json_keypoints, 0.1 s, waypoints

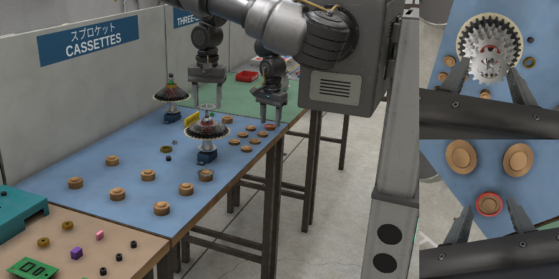R 384 -342 29, 0 0 -100, 97 -25 0, 54. L 466 9 190, 0 0 -100, 96 27 0, 60. Base. Camera -190 1253 648, 43 -82 -38, -89 -46 0
{"right": {"points": [384.5, -342.1, 149.3, 348.3, -333.0, 29.4, 420.1, -351.5, 29.2]}, "left": {"points": [466.0, 8.1, 310.2, 504.5, 19.5, 190.3, 427.7, -2.3, 190.1]}, "base": [0.0, 0.0, 0.000]}

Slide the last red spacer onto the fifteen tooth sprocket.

{"right": {"points": [385.1, -342.2, 143.4, 348.7, -333.1, 23.5, 420.7, -351.1, 23.3]}, "left": {"points": [467.9, 8.8, 276.3, 501.0, 18.0, 156.1, 433.5, -0.2, 156.5]}}
